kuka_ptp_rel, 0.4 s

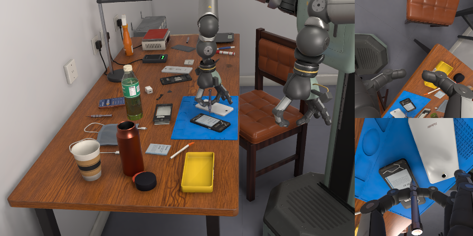R joints 115 38 -129 115 -59 9 -23, 475 -199 60, -1 4 -100, -99 -12 0, 5, tips 0 -13 129, 23 81 144, 0 10 131, -23 81 144. L joints 137 55 -123 125 -77 15 -25, 473 287 217, 18 1 -98, 98 -2 18, 26, tips 0 23 129, 23 -102 129, 0 -21 131, -23 -102 129. Torso joints 630. Base. Camera 1066 996 770, -30 -81 -49, -92 39 -8

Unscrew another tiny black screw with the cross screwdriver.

R: PTP_REL {A1 -1.60, A2 -0.30, A3 2.05, A4 -1.74, A5 -3.03, A6 1.10, A7 -51.94}
R: GRIP(0.0)
L: GRIP(26.5)
